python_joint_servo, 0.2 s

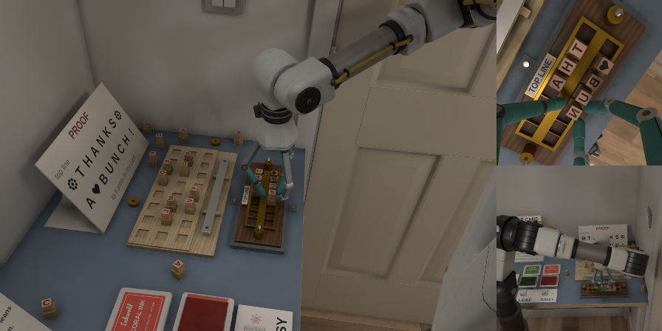R joints 47 73 -82 125 61 -74 -148, 371 -354 52, -6 -4 -100, -91 -41 7, 23, tips 0 -26 199, 12 7 200, -12 7 199. Torso joints 488. Base. Camera 117 277 691, 35 -68 -64, -87 -49 5
arm.servo_j([0.818, 1.272, -1.439, 2.179, 1.063, -1.294, -2.588])
arm.gripper.move(0.023)
arm.move_thumb(0.000, -0.026, 0.199)
arm.move_index(0.012, 0.007, 0.200)
arm.move_middle(-0.012, 0.007, 0.199)
torso.move(0.488)
base.move(0.000, 0.000, 0.000)

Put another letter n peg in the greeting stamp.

arm.servo_j([0.865, 1.292, -1.402, 2.197, 1.108, -1.362, -2.572])
arm.move_thumb(0.000, -0.026, 0.200)
arm.move_index(0.011, 0.006, 0.200)
arm.move_middle(-0.012, 0.006, 0.200)
